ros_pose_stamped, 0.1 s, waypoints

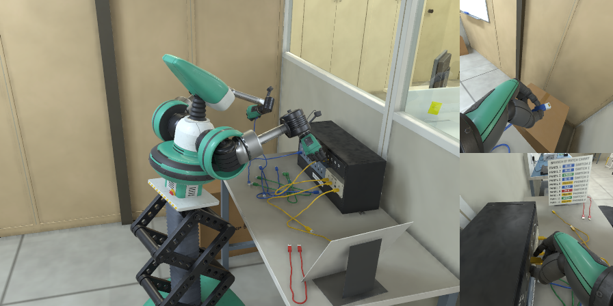R 623 -174 952, 60 -22 -77, -50 -85 -15, 10, tips 12 30 123, 15 67 126, 6 44 72, -10 40 65, -22 40 58. L 645 377 993, 59 43 -69, 59 -81 0, 2, tips 15 -35 124, 16 -58 125, 7 -45 63, -10 -43 56, -22 -42 51. Base. Camera -731 -1406 1776, 51 76 -41, 83 -56 0
right_pose: {position: {x: 0.6225, y: -0.1739, z: 0.9520}, orientation: {x: 0.902, y: -0.271, z: 0.336, w: 0.018}}
right_gripper: {position: 0.0104}
right_thumb: {thumb_x: 0.0118, thumb_y: 0.0297, thumb_z: 0.1234}
right_index: {index_x: 0.0155, index_y: 0.0666, index_z: 0.1255}
right_middle: {middle_x: 0.0060, middle_y: 0.0436, middle_z: 0.0723}
right_ring: {ring_x: -0.0102, ring_y: 0.0400, ring_z: 0.0649}
right_little: {little_x: -0.0217, little_y: 0.0396, little_z: 0.0579}
left_pose: {position: {x: 0.6450, y: 0.3767, z: 0.9927}, orientation: {x: -0.874, y: -0.284, z: -0.375, w: 0.124}}
left_gripper: {position: 0.0015}
left_thumb: {thumb_x: 0.0153, thumb_y: -0.0350, thumb_z: 0.1240}
left_index: {index_x: 0.0161, index_y: -0.0579, index_z: 0.1249}
left_middle: {middle_x: 0.0068, middle_y: -0.0451, middle_z: 0.0630}
left_ring: {ring_x: -0.0103, ring_y: -0.0431, ring_z: 0.0561}
left_little: {little_x: -0.0220, little_y: -0.0419, little_z: 0.0505}
base: {forward: 0.0000, left: 0.0000, turn_left: 0.000}

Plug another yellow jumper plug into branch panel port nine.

right_pose: {position: {x: 0.6225, y: -0.1739, z: 0.9540}, orientation: {x: 0.901, y: -0.270, z: 0.339, w: 0.019}}
right_gripper: {position: 0.0144}
right_thumb: {thumb_x: 0.0195, thumb_y: 0.0248, thumb_z: 0.1254}
right_index: {index_x: 0.0157, index_y: 0.0644, index_z: 0.1264}
right_middle: {middle_x: 0.0060, middle_y: 0.0437, middle_z: 0.0740}
right_ring: {ring_x: -0.0102, ring_y: 0.0400, ring_z: 0.0650}
right_little: {little_x: -0.0209, little_y: 0.0397, little_z: 0.0587}
left_pose: {position: {x: 0.6439, y: 0.3750, z: 0.9947}, orientation: {x: -0.874, y: -0.283, z: -0.375, w: 0.124}}
left_gripper: {position: 0.0000}
left_thumb: {thumb_x: 0.0180, thumb_y: -0.0578, thumb_z: 0.1150}
left_index: {index_x: 0.0199, index_y: -0.0367, index_z: 0.1149}
left_middle: {middle_x: 0.0067, middle_y: -0.0452, middle_z: 0.0630}
left_ring: {ring_x: -0.0106, ring_y: -0.0426, ring_z: 0.0559}
left_little: {little_x: -0.0216, little_y: -0.0419, little_z: 0.0504}
base: {forward: 0.0001, left: -0.0001, turn_left: 0.001}
